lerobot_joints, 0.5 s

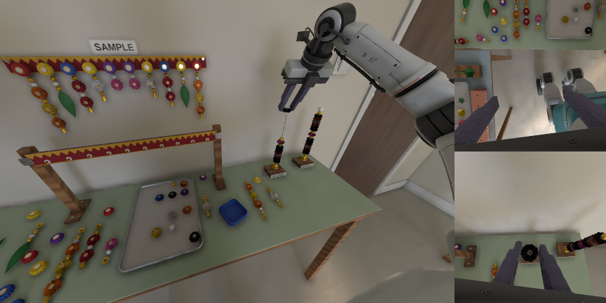R joints 111 63 -79 79 -103 97 -148, 565 -485 339, 47 -16 -87, -33 -94 -1, 35. L joints 1 129 44 116 -34 103 -132, 260 267 378, 0 0 -100, 0 -100 0, 128. Torso joints 302. Head -26 33. Camera 150 -38 511, 75 -36 -55, -43 -90 0
{"right_j1.pos": 111.2, "right_j2.pos": 63.0, "right_j3.pos": -79.0, "right_j4.pos": 79.5, "right_j5.pos": -102.6, "right_j6.pos": 96.7, "right_j7.pos": -147.6, "right_grip.pos": 27, "left_j1.pos": 1.1, "left_j2.pos": 128.5, "left_j3.pos": 43.8, "left_j4.pos": 115.7, "left_j5.pos": -34.5, "left_j6.pos": 103.4, "left_j7.pos": -131.6, "left_grip.pos": 100, "t1.pos": 302.3, "pan.pos": -25.5, "tilt.pos": 33.4}

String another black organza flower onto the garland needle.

{"right_j1.pos": 111.5, "right_j2.pos": 61.8, "right_j3.pos": -80.1, "right_j4.pos": 74.0, "right_j5.pos": -103.6, "right_j6.pos": 94.7, "right_j7.pos": -151.3, "right_grip.pos": 25, "left_j1.pos": 1.1, "left_j2.pos": 128.6, "left_j3.pos": 43.8, "left_j4.pos": 115.6, "left_j5.pos": -34.5, "left_j6.pos": 103.4, "left_j7.pos": -131.6, "left_grip.pos": 100, "t1.pos": 302.3, "pan.pos": -25.4, "tilt.pos": 33.4}
